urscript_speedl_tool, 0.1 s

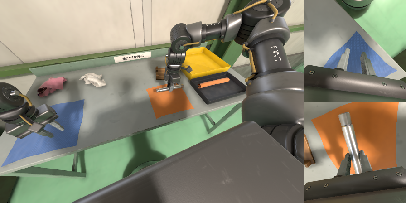R 110 446 461, 0 100 2, 24 2 -97, 24. L -402 407 163, 0 100 0, -69 0 -73, 30. Base. Head -22 52. Camera 524, 0 79 62, 100 0 0

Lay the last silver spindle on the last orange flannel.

speedl(in_tool([-0.020, 0.145, 0.053, -0.03, -0.02, -0.09]), a=5) # right
rq_move(255) # right
speedl(in_tool([0.000, 0.000, 0.000, 0.00, 0.00, 0.00]), a=5) # left
rq_move(185) # left
set_base([0.000, 0.000, 0.00])
set_head([0.00, 0.00])
